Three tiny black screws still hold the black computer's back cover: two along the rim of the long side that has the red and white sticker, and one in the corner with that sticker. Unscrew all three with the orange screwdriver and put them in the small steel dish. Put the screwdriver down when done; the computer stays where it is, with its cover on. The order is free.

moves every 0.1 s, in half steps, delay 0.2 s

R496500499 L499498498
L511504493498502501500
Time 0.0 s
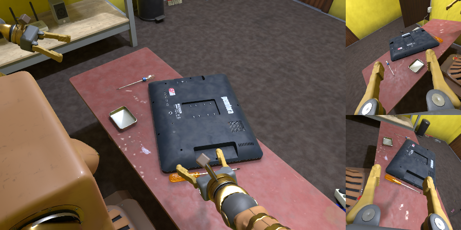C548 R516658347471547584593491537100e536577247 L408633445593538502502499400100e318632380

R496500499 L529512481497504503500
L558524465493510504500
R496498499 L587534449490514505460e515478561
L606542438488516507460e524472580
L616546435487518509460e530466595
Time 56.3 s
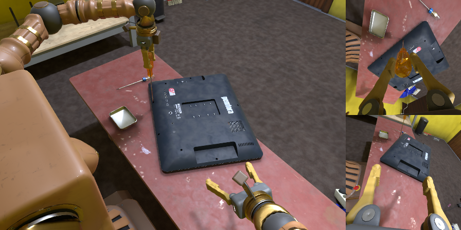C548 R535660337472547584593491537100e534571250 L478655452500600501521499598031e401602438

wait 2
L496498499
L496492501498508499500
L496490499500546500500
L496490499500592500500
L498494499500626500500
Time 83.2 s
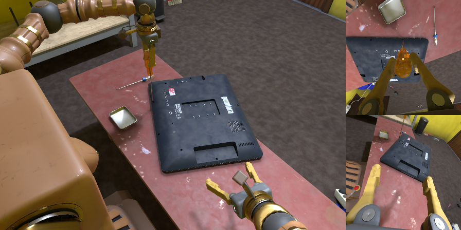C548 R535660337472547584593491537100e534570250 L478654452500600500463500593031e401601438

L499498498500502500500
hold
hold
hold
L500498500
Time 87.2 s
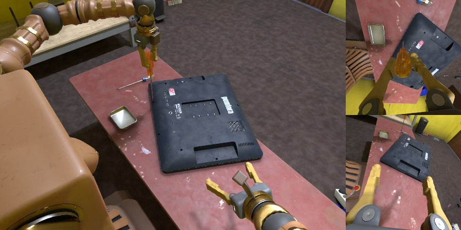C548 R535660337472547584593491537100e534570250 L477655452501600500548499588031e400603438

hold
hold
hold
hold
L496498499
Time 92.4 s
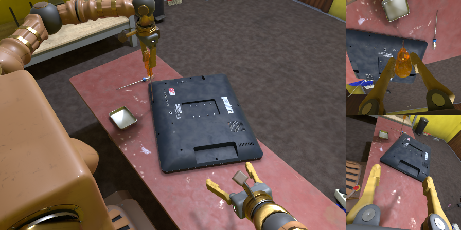C548 R535660337472547584593491537100e534570250 L477655452501600501438500578031e400602438

L498504499498352499500
L498504499498352499500
L501504498500352500500e521512498
L501504498500350500500
L495504494501350498500
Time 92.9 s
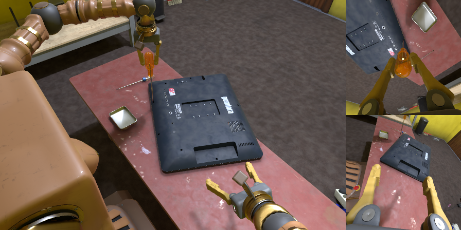C548 R535660337472547584593491537100e534570250 L477654452500600500401500486031e401602438

L497504497501350498500
Re508508523 L496506499501352498500e520512498
L500506500500352500500
L498506499500352500500
L496506499500352500500
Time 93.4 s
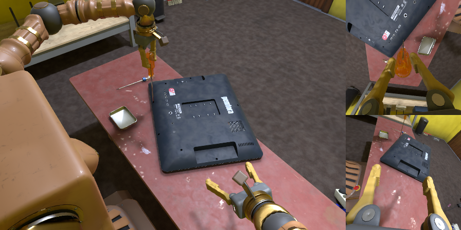C548 R535660337472547584593491537100e534570250 L477654452500600500463500407031e401602438

Re508508523 L496506499500352500500e520512498
L496506499500352500500
L496506499500350500500
L497506497500350500500
L495506496500352500500e522510496
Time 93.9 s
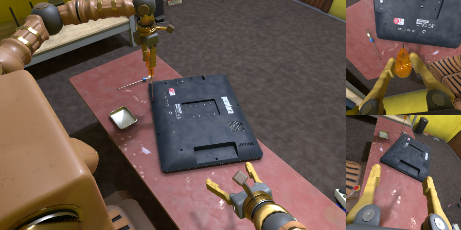C548 R535660337472547584593491537100e534570250 L478654452501600500561500421031e401603438

L497506497500352500500
L497506495500352500500
L494506498498352499500e524514497
L496506499498352499500
L496506499498352499500
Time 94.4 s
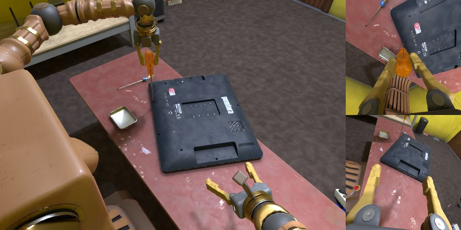C548 R535660337472547584593491537100e534570250 L477654452501600501599499513031e400603438

L497506497498352499500
L501506496499358502500
L497506495500398500500
L497506495500442500500
hold
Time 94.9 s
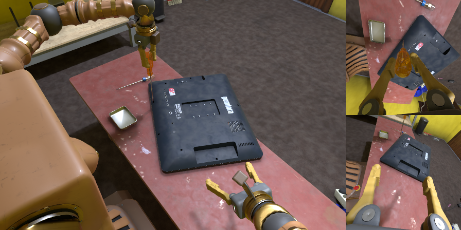C548 R535660337472547584593491537100e534570250 L477654452501600501539499592031e400603438

hold
hold
hold
L499498498
L499492498
L499482498
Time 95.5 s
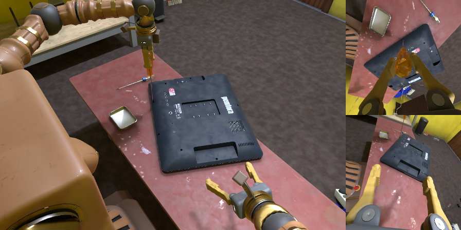C548 R535660337472547584593491537100e534570250 L477654452501600501515499599031e400603438

L497474497e526502497
L497468497e524502497
L497470497500508500500
L497476497500546500500
L498486499500592500500
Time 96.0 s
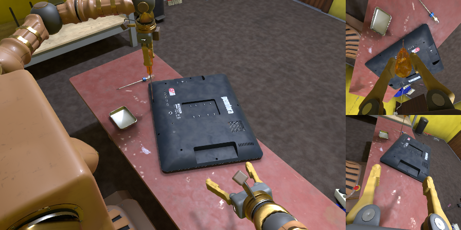C548 R535660337472547584593491537100e534570250 L477651452500600501515499599031e400602438

L500494500499626502500
L498496501500640500500
L498496499500644500500e524506497
L500496500500646500500
L498498499500646500500
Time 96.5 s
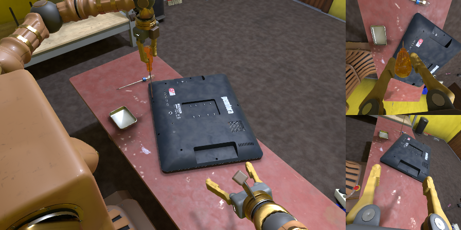C548 R535660337472547584593491537100e534570250 L477649452500600500568500573031e401601438

L499498496502648501500
L494498498501646498500e521506498
L499498498500648500500
L499498498500646500500
L499498498500648500500
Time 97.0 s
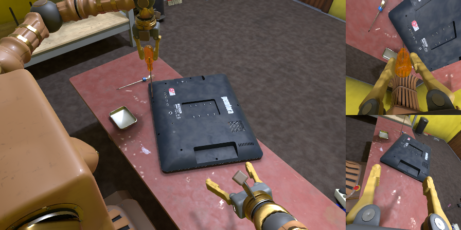C548 R535660337472547584593491537100e534570250 L477648452500600500598500478031e401601438

L499496498500646500500e522508496
L498498499500646500500
L498500499500646500500
L498498499500648500500
L499498498500648500500
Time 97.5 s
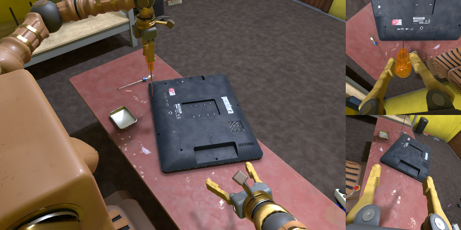C548 R535660337472547584593491537100e534570250 L477649452500600500530500405031e401601438

L499496498500648500500e522508496
L497498497500646500500
L497498497500646500500
L496498499500646500500
L498498499500648500500
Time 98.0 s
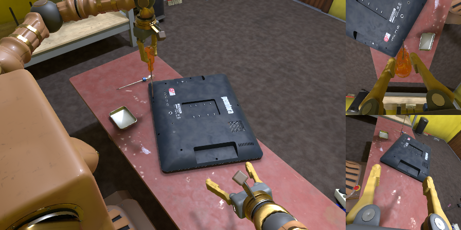C548 R535660337471547584593491537100e534570250 L478648452500600500441500419031e401601438

L498498499500648500500e522510496
L499498498500648500500
L499498498500646500500
L498496493502646501500
L497496495502646501500
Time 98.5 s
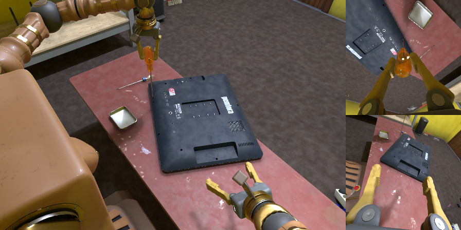C548 R535660337472547584593491537100e534570250 L477649452500600500402500521031e401601438

L499498498500640500500
L496498499500602500500
hold
L497498497
hold
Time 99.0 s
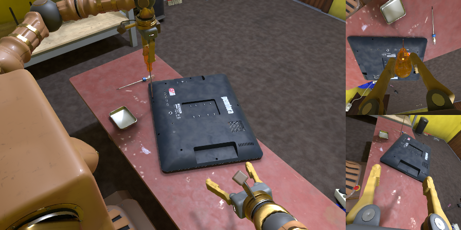C548 R535660337472547584593491537100e534570250 L478649452500600500463500593031e401600438

L499498498500502500500
hold
hold
hold
L498508499e526520497
L498520499e522522496
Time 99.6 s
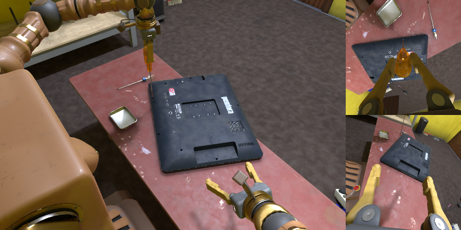C548 R535660337472547584593491537100e534570250 L477649452500600500472500596031e401600438

L498528499
L498524499
L498516499
L498510499
L499510498
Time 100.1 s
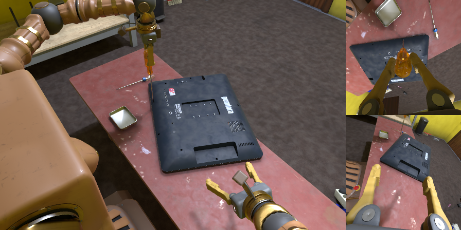C548 R535660337472547584593491537100e534570250 L478653452500600500472500596031e401602438

L499510498
L497508495
L497506495500492500500
L496506499498454499500
L498506499498410499500
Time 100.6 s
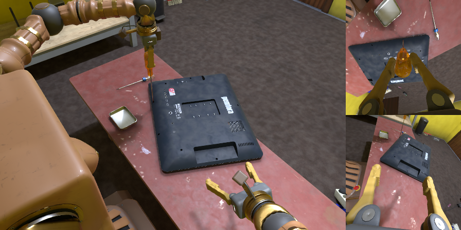C548 R535660337472547584593491537100e534570250 L478654452500600501472499596031e401603438

L495506496499374498500
L496506499498358499500e520512496
L495506496499352498500
L499506498498352499500
L500506494500352500500
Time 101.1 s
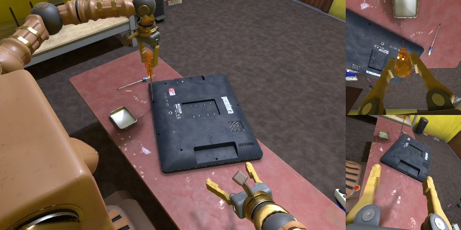C548 R535660337472547584593491537100e534570250 L477654452500600501417500556031e401603438

L499506498498352499500e525514495
L496506499499352498500
L496506499499352498500
L497506497501350498500
L497506497501350498500
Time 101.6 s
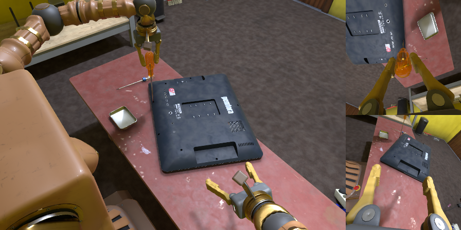C548 R535660337471547584593491537100e534570250 L477654452500600500410500457031e401603438

L497506497501352498500e524516497
L497506497501352498500
L500506500500352500500
L498506499500352500500
L498506499500350500500
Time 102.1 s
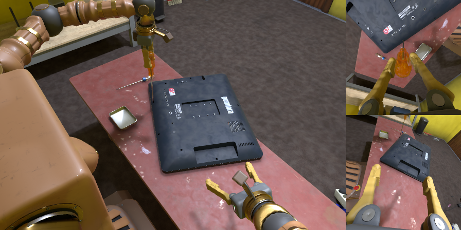C548 R535660337472547584593491537100e534570250 L477654452500600500492500400031e401604438

L496506499500350500500
L496506499500350500500e522514496
L497506497500352500500
L497506497500352500500
L497506497500352500500
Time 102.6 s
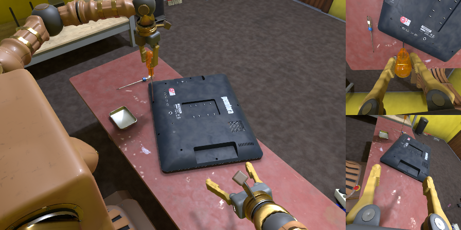C548 R535660337472547584593491537100e534570250 L478654452501600500583500444031e401604438

L496506499498352499500
L496506499498352499500e522512496
L496506499498352499500
L496506499498352499500
L497506497498352499500
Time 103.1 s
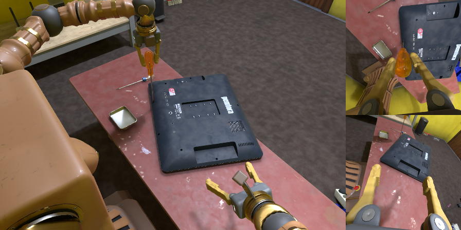C548 R535660337472547584593491537100e534570250 L477654452501600501590499543031e401604438

L497506497498358499500
L497506497498398499500e524514497
L496506499498442499500
hold
hold
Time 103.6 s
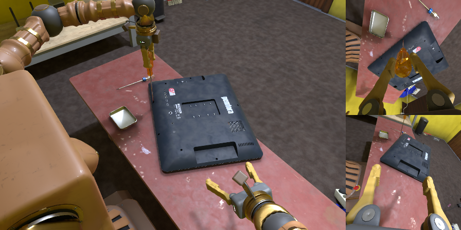C548 R535660337472547584593491537100e534570250 L477654452501600501520499598031e400604438

L501506496499498502500
hold
hold
hold
L497500497
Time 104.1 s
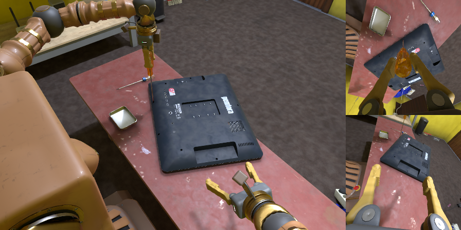C548 R535660337472547584593491537100e534570250 L478654452500600501515499599031e401605438

L497494497
L497484497
L496476499
L498466499
L497466497
